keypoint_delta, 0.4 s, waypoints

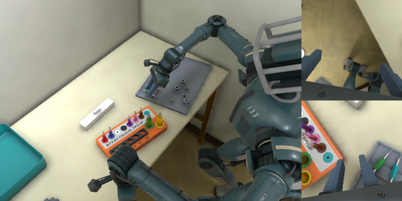R -1 947 888, -47 87 -13, -26 0 96, 29. L -63 809 326, 0 100 0, -13 0 99, 110. Base. Camera 1060, 0 76 66, 100 -1 0

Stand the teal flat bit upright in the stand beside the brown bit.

R460499541575530531598530534 L500500500 B500500500
